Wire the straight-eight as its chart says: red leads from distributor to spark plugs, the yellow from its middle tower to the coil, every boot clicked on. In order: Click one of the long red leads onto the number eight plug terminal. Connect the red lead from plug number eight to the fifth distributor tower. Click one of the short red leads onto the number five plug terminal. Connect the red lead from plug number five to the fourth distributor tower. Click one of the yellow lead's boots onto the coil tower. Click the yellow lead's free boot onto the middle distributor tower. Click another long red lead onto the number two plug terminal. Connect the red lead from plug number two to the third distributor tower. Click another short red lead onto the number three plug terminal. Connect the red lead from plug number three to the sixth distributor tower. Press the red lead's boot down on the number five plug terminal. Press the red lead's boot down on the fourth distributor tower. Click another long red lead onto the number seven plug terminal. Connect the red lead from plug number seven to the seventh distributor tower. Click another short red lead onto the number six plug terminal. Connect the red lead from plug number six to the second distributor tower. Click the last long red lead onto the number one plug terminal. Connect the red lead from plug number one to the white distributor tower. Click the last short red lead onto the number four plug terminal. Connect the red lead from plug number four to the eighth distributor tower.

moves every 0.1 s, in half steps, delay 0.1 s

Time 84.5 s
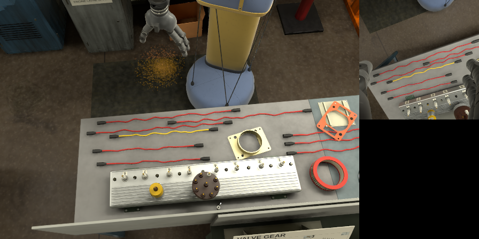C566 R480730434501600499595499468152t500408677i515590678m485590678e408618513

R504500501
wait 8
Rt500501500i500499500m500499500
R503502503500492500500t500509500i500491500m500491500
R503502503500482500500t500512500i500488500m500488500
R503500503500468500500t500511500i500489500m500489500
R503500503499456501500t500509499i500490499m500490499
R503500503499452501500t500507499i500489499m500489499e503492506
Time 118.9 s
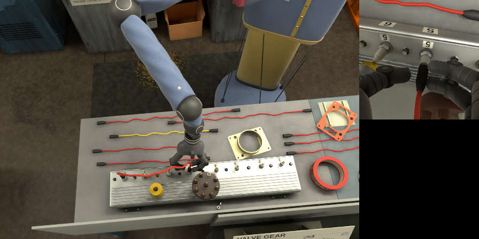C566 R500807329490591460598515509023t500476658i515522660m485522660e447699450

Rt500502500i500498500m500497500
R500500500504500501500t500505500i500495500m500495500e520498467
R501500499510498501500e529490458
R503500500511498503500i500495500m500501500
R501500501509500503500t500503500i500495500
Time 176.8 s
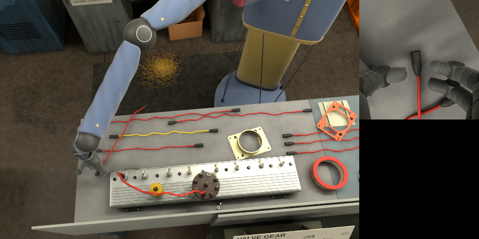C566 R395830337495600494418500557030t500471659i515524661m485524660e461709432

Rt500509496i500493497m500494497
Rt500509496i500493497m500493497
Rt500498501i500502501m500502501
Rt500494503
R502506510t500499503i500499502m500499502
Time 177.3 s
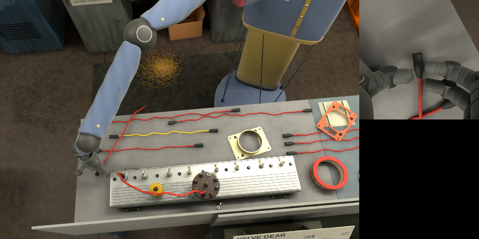C566 R395830336495600493418500557015t500481655i515518658m485519658e461709432

R500518508t500504501
R497530506t500506501
R497534506t500505500i500495500m500496500
R502530507i500496500m500496500
R503524511t500497500i500496500m500496500
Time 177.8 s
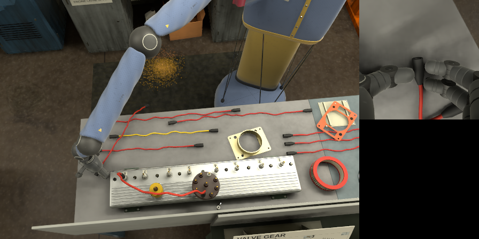C566 R394835335496600494418500557013t500482658i515517660m485518660e466715428

R505516513t500502499i500498499m500497499e540550472
R505514513t500512493i500491495m500490495e537544475
Rt500521487i500485491m500485492
Rt500523485i500483490m500483491
Rt500522487
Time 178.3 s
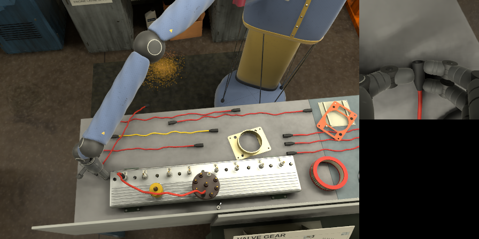C566 R394837334495600494418500557010t500483657i515515659m485516658e468718426

Ri500482491m500483493
Rt500520488
R506504514t500520487
R506500514
R506494517
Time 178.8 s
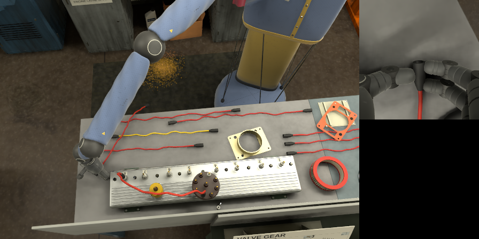C566 R394837334495600494418499557009t500484657i515515659m485516658e468718426

R508484518e517518488
R508470521e513508493
R511462524e504498496
R510466521
R508480521
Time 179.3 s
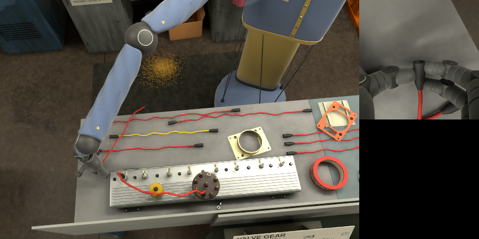C566 R395831335495600493418500557009t500484657i515515659m485516659e461710432

R505492515
R500502511
Rt500520487i500481489m500482490
hold
hold
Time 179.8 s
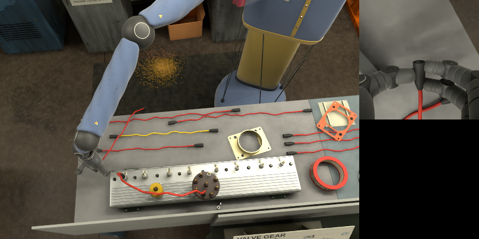C566 R396828337495600493418500557009t500484657i515515659m485516659e460708434

hold
hold
R502500510
hold
hold
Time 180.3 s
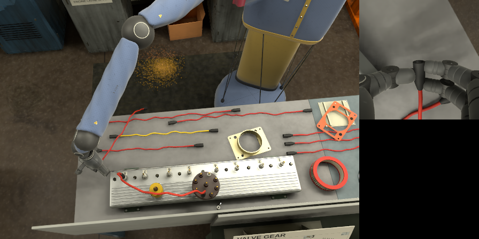C566 R396828337495600493418500557009t500484657i515515659m485516659e459707434

hold
hold
hold
hold
hold
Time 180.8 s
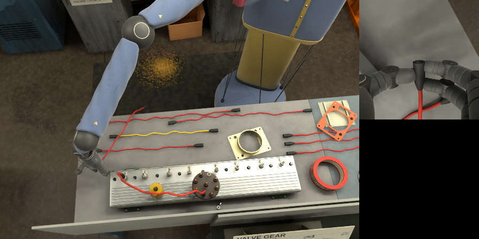C566 R396828337495600493418500557009t500484657i515515659m485516659e460707434

hold
hold
hold
hold
hold
